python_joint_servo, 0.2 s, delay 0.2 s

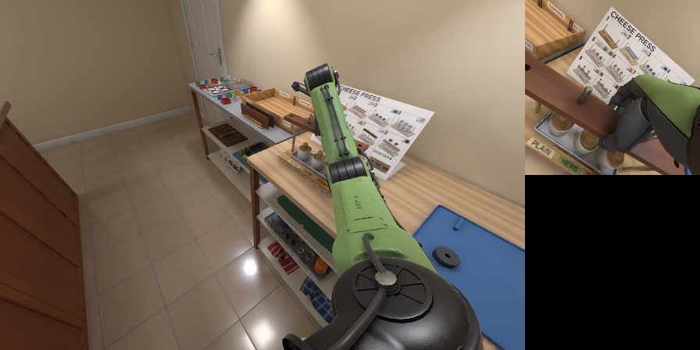R joints 56 50 67 -106 47, 505 -637 1072, 0 1 -100, 9 -100 -1, 44, tips 16 17 124, 24 76 125, 6 76 125, -11 43 56. Torso joints 668. Base. Head -38 41. Camera 116 -53 1431, 59 -46 -66, -61 -79 0
arm.servo_j([0.969, 0.873, 1.174, -1.855, 0.818])
arm.gripper.move(0.044)
arm.move_thumb(0.016, 0.017, 0.124)
arm.move_index(0.024, 0.076, 0.125)
arm.move_middle(0.006, 0.076, 0.125)
arm.move_ring(-0.011, 0.043, 0.056)
torso.move(0.668)
base.move(0.000, 0.000, 0.000)
head.move(-0.661, 0.721)

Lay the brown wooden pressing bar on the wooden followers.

arm.servo_j([0.931, 0.892, 1.162, -1.849, 0.882])
arm.gripper.move(0.029)
arm.move_thumb(0.017, 0.052, 0.113)
arm.move_index(0.023, 0.058, 0.121)
arm.move_middle(0.005, 0.059, 0.120)
head.move(-0.658, 0.722)
